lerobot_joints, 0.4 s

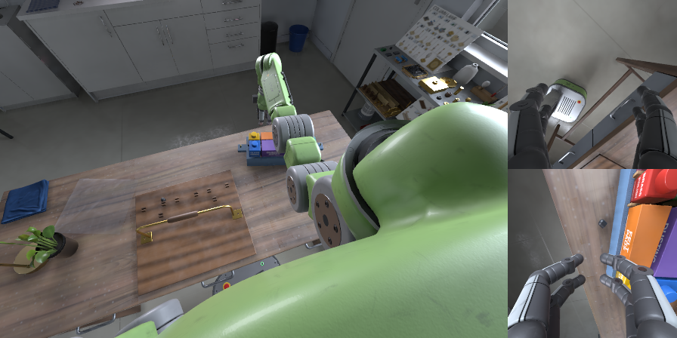R joints 21 37 32 27 142 118 -37, 626 -394 123, 1 3 -100, -92 40 0, 23, tips 18 -20 147, 18 19 147, -18 19 147, -18 -19 147. L joints 93 -19 70 59 124 143 -122, 64 596 124, 0 0 -100, 89 45 0, 126, tips 18 74 147, 18 -74 147, -18 -74 147, -18 74 147. Torso joints 812. Base. Head -30 60. Camera 91 -33 782, 43 -25 -87, -50 -87 0
{"right_j1.pos": 20.6, "right_j2.pos": 37.2, "right_j3.pos": 32.1, "right_j4.pos": 26.9, "right_j5.pos": 141.8, "right_j6.pos": 118.4, "right_j7.pos": -37.0, "right_grip.pos": 19, "right_thumb_x.pos": 18.4, "right_thumb_y.pos": -20.1, "right_thumb_z.pos": 146.6, "right_index_x.pos": 18.4, "right_index_y.pos": 19.3, "right_index_z.pos": 146.7, "right_middle_x.pos": -18.4, "right_middle_y.pos": 19.1, "right_middle_z.pos": 146.8, "right_ring_x.pos": -18.4, "right_ring_y.pos": -19.3, "right_ring_z.pos": 146.5, "left_j1.pos": 92.7, "left_j2.pos": -18.6, "left_j3.pos": 70.4, "left_j4.pos": 58.7, "left_j5.pos": 123.8, "left_j6.pos": 143.2, "left_j7.pos": -122.2, "left_grip.pos": 100, "left_thumb_x.pos": 18.4, "left_thumb_y.pos": 74.0, "left_thumb_z.pos": 146.6, "left_index_x.pos": 18.4, "left_index_y.pos": -74.1, "left_index_z.pos": 146.5, "left_middle_x.pos": -18.4, "left_middle_y.pos": -74.1, "left_middle_z.pos": 146.5, "left_ring_x.pos": -18.4, "left_ring_y.pos": 74.1, "left_ring_z.pos": 146.5, "t1.pos": 811.8, "forward.pos": 0.0, "left.pos": 0.0, "turn_left.pos": 0.0, "pan.pos": -30.0, "tilt.pos": 60.0}

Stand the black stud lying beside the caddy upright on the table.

{"right_j1.pos": 22.1, "right_j2.pos": 40.7, "right_j3.pos": 28.1, "right_j4.pos": 23.3, "right_j5.pos": 144.3, "right_j6.pos": 112.9, "right_j7.pos": -52.2, "right_grip.pos": 19, "right_thumb_x.pos": 18.4, "right_thumb_y.pos": -19.6, "right_thumb_z.pos": 146.2, "right_index_x.pos": 18.4, "right_index_y.pos": 20.0, "right_index_z.pos": 147.0, "right_middle_x.pos": -18.4, "right_middle_y.pos": 20.0, "right_middle_z.pos": 147.0, "right_ring_x.pos": -18.4, "right_ring_y.pos": -19.5, "right_ring_z.pos": 146.7, "left_j1.pos": 92.7, "left_j2.pos": -18.7, "left_j3.pos": 70.4, "left_j4.pos": 58.8, "left_j5.pos": 123.8, "left_j6.pos": 143.2, "left_j7.pos": -122.3, "left_grip.pos": 100, "left_thumb_x.pos": 18.4, "left_thumb_y.pos": 74.0, "left_thumb_z.pos": 146.6, "left_index_x.pos": 18.4, "left_index_y.pos": -74.1, "left_index_z.pos": 146.5, "left_middle_x.pos": -18.4, "left_middle_y.pos": -74.1, "left_middle_z.pos": 146.5, "left_ring_x.pos": -18.4, "left_ring_y.pos": 74.1, "left_ring_z.pos": 146.5, "t1.pos": 811.8, "forward.pos": -0.1, "left.pos": 0.2, "turn_left.pos": 0.0, "pan.pos": -30.0, "tilt.pos": 59.9}
